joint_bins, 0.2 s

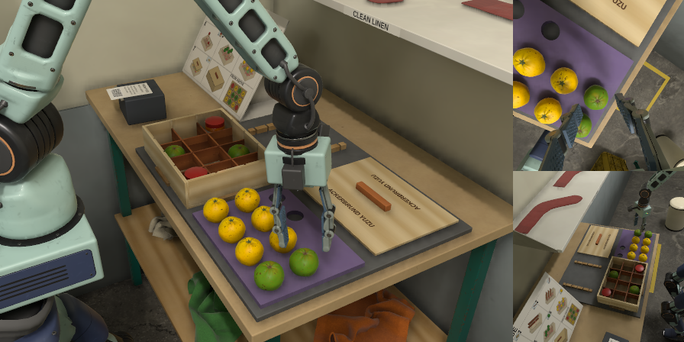R joints 41 25 23 121 -23 32 -46, 430 -168 101, 8 -8 -99, 70 -70 11, 63. Torso joints 371. Base. Camera 3 -767 700, 41 74 -54, 87 -49 0

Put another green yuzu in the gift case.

127 129 127 128 127 126 129 116 128 128 128 128
